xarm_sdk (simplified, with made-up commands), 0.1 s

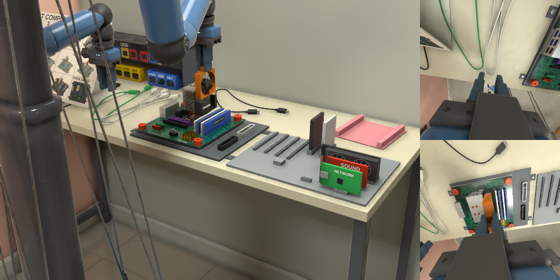R 470 -72 1014, 1 -1 -100, 0 -100 1, 13. L 349 225 934, 0 0 -100, 0 -100 0, 26. Base. Camera -798 -1001 1489, 74 53 -42, 58 -82 -3
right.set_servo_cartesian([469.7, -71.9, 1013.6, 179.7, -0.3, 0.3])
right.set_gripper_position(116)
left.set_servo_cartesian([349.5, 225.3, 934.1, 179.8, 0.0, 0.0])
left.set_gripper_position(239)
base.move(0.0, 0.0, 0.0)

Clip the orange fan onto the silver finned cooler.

right.set_servo_cartesian([469.0, -71.5, 1008.3, 179.8, -0.4, 0.3])
right.set_gripper_position(60)
left.set_servo_cartesian([348.8, 224.6, 934.6, 179.9, 0.0, 0.0])
base.move(-0.1, -0.1, 0.0)
